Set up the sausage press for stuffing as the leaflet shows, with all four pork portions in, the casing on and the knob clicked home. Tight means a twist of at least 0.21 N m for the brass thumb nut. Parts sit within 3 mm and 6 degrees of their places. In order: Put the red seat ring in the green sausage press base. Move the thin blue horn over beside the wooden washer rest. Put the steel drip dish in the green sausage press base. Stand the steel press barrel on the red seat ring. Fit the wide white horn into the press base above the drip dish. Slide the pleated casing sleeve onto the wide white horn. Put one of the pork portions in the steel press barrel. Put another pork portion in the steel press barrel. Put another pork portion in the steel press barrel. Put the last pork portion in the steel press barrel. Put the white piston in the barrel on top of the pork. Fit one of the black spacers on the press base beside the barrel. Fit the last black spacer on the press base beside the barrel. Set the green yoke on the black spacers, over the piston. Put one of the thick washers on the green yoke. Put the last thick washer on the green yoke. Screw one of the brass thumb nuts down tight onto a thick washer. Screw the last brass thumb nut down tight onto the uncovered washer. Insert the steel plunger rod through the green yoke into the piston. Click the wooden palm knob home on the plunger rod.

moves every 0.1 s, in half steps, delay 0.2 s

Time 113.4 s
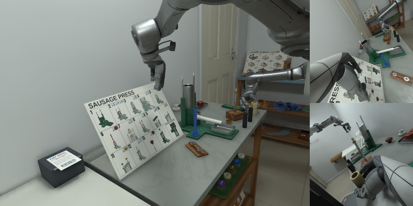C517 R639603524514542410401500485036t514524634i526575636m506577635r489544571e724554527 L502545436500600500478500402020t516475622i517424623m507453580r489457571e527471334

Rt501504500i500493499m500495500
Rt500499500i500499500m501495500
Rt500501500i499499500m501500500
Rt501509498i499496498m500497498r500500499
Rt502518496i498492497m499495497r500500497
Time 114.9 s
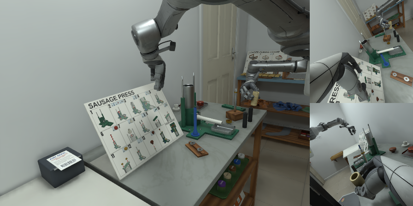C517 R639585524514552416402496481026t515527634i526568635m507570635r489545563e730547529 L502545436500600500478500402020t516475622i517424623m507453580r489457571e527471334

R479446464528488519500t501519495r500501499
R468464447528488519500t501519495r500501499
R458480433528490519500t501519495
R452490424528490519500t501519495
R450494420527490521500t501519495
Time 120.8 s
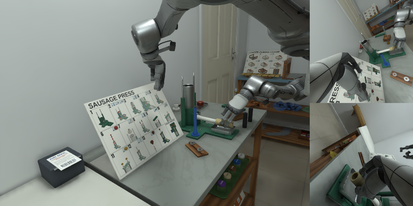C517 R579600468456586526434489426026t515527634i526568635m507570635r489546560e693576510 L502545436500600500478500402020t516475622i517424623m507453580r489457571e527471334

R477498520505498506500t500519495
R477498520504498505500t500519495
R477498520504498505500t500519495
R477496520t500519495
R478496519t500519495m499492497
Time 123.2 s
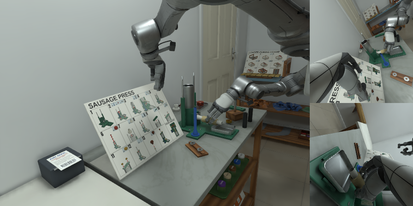C517 R565600480450581529437489423043t514520634i526579636m506578636r489545563e686571515 L502545436500600500478500402020t516475622i517424623m507453580r489457571e527471334

Rt499495500r500500504
Rt500499500
hold
R503490499r500500501
R504476501
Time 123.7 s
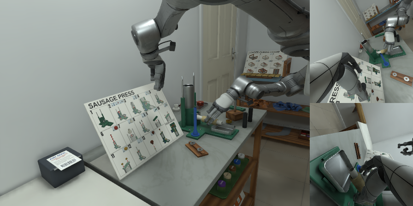C517 R565600480450581529437489423064t512510634i526591636m507590636r489543570e686571515 L502545436500600500478500402020t516475622i517424623m507453580r489457571e527471334

R506460502
R508450503
R508444506
R509444511500502500500
R514452526497506498500
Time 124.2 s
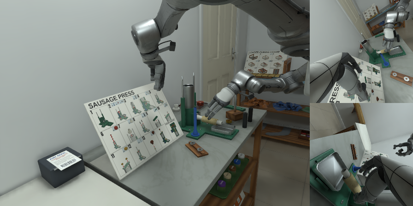C517 R566591480450581530437489423064t512511634i526591636m507590636r489543571e685568518 L502545436500600500478500402020t516475622i517424623m507453580r489457571e527471334

R522466549493512496500
R528478572490516493500
R533490587487520491500
R534496596485524490500
R536498600485524490500e545478519
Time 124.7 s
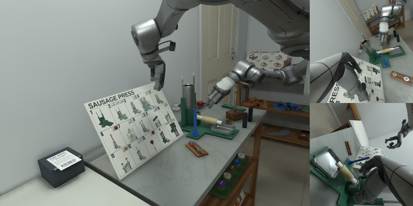C517 R571582493456585529429487431064t512511634i526591636m507590636r489543571e689560525 L502545436500600500478500402020t516475622i517424623m507453580r489457571e527471334

R536498600485524490500
R536498600487524491500
R534498600487526491500
R530498602485526490500
R522502602485524490500
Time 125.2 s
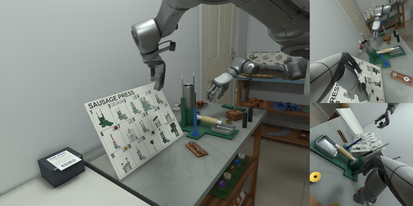C517 R581582520470592525414486451064t512511634i526591636m507590636r489543571e701553530 L502545436500600500478500402020t516475622i517424623m507453580r489457571e527471334

R514506604485524490500
R503510606486526488500
R494516602486526488500
R483518600487526491500
R473520600487526491500
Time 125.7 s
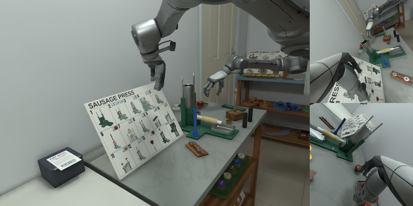C517 R584584548485598516404489474064t512511634i526591636m507590636r489543571e703545535 L502545436500600500478500402020t516475622i517424623m507453580r489457571e527471334

R467522596488524489500
R464524592490524490500
R468526580490522493500
R475530562492516494500
R484534542496512495500
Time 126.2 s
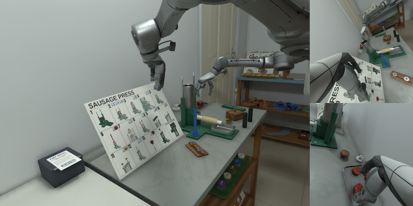C517 R577591574496600504400497498064t512511634i526591636m507590636r489543571e684539536 L502545436500600500478500402020t516475622i517424623m507453580r489457571e527471334

R494534520
R500528507503504499500
R502520501
R500510500
R501504498501500498500
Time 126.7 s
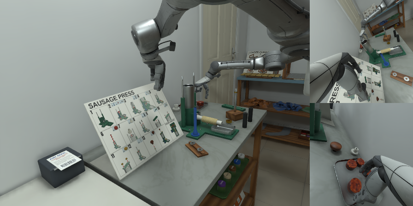C517 R574600582499600500400499506064t512511634i526591636m507590636r489543571e670538532 L502545436500600500478500402020t516475622i517424623m507453580r489457571e527471334

R501502498
R503500499500500500500
hold
hold
hold
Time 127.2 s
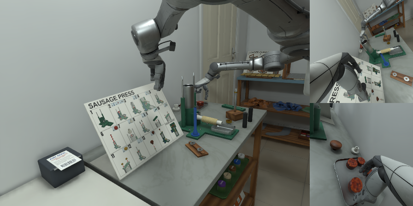C517 R573601583500600500400500506064t512511634i526591636m507590636r489543571e668538531 L502545436500600500478500402020t516475622i517424623m507453580r489457571e527471334

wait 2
Rt500498500i499503500m499495498
Rt499492501i496510501m498480488
Rt498484500i494517500m499460466
Rt497482499i493517499m500464457
Rt498487498i494511497m502479459
hold
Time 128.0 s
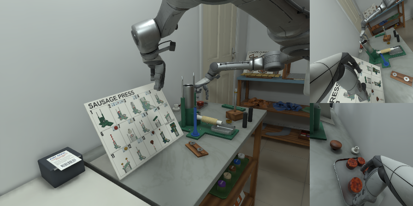C517 R573601583500600500400500506066t510499635i521605636m505558613r489543571e668538531 L502545436500600500478500402020t516475622i517424623m507453580r489457571e527471334

Ri498502499
Rm500500497
Rt501505501i500501500
R504502498t501508501i500496500
R504504498t502511501i500493500
R504504498t502510500i500490500
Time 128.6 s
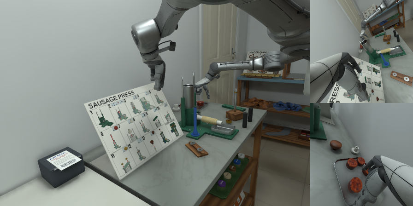C517 R573601583500600500400500506071t509491633i516609635m507547580r489543571e668538531 L502545436500600500478500402020t516475622i517424623m507453580r489457571e527471334

R504504498t502510500i500490500
R504506498t502510500i500490500
R502504497t500503500i500497500
R502504497500502500500t500510500i500491500m500500498r500500498
R504504498t500501500i499499500m499500500r500500501
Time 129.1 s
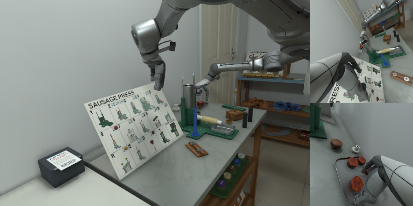C517 R574603583500600500400500506048t511507634i517595636m507547580r489543571e668539531 L502545436500600500478500402020t516475622i517424623m507453580r489457571e527471334

R504504498t500502500i500497500m500500501r500500501
R503504499t500498500i500501500m500500501r500500501
R503506499
R503506499
R504504498
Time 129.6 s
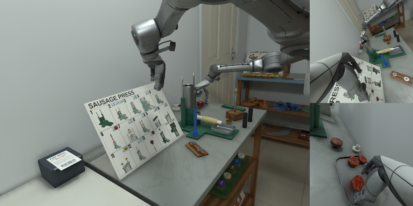C517 R574605582500600500400500507041t512512634i516590636m507547580r489543572e667540530 L502545436500600500478500402020t516475622i517424623m507453580r489457571e527471334

R504504498
R504504498
R504504498
hold
hold
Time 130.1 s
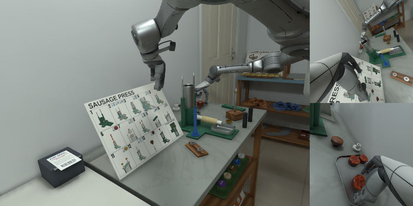C517 R574607582500600500400500507041t512511634i516590636m507547580r489543571e667541530 L502545436500600500478500402020t516475622i517424623m507453580r489457571e527471334

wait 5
Rt500501500i500497500
Rt501503500i500496500
Ri500496500
Ri500495500
Rt501502500i500495500
Rt500502500i500495500
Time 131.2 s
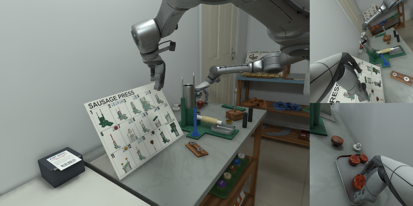C517 R574608582500600500400500507037t513514634i516587636m507547580r489543571e667541529 L502545436500600500478500402020t516475622i517424623m507453580r489457571e527471334

Ri500495500
Rt501502500i500494500
Rt501503500i500494500
Rt501504500i500494500
Rt500502500i500496499
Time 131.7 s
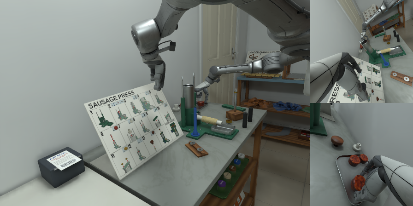C517 R574608582500600500400500507031t513516634i516579636m507547580r489543571e667541529 L502545436500600500478500402020t516475622i517424623m507453580r489457571e527471334

Rt501508499i501491498m500500498r500500498
Rt501514498i502486497m500500496r500500497
Rt501515498r500500497
R504488498t501516498i501485497m500500497r500500497
R504474498t501516498m500500497r500500497
R502458494t501515498m500500497r500500497
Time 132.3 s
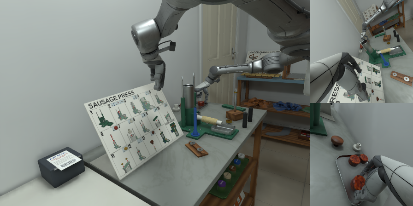C517 R574608582500600500400500507028t513518634i517576635m507547577r489543569e667541529 L502545436500600500478500402020t516475622i517424623m507453580r489457571e527471334

R499446487t501515498m500500497r500500497
R492438476t501515498m500500497r500501497
R487432462t501515498m500500497r500501497e514480515
R480428448t501515498m500500497r500501497e513478513
R478422439t501515498m500500497r500501498e509478511
